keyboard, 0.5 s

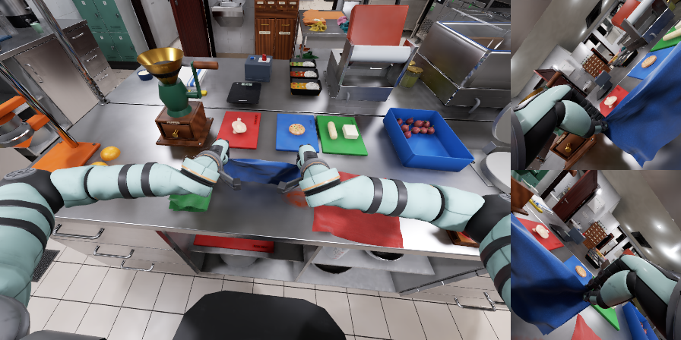R 132 430 392, 4 88 47, 7 -47 88, 0, tips 13 28 105, 19 38 104, 3 39 105. L -90 430 414, 5 88 46, -11 47 -88, 0, tips 12 -30 105, 14 -42 105, 4 -40 106. Base. Head 6 46. Camera 1425, -1 77 64, 100 1 0

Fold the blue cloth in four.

R> a2 f25 s27 L> a2 f25 s27
